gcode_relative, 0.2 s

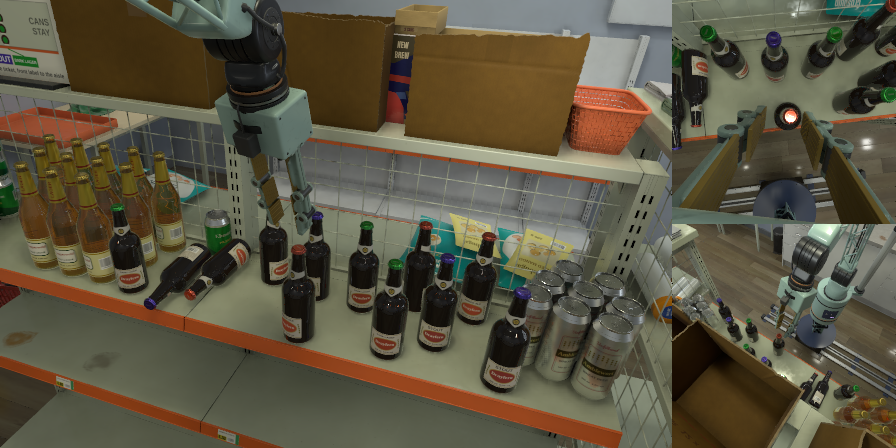R 607 -406 1263, 21 -19 -96, -70 -71 -1, 52. Base. Camera -146 -315 1668, 85 -20 -49, -21 -98 4

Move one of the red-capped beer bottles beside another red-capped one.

G91 G1 X0.5 Y-12.1 Z-16.0 A-0.3 B-0.7 C1.1 S52.8
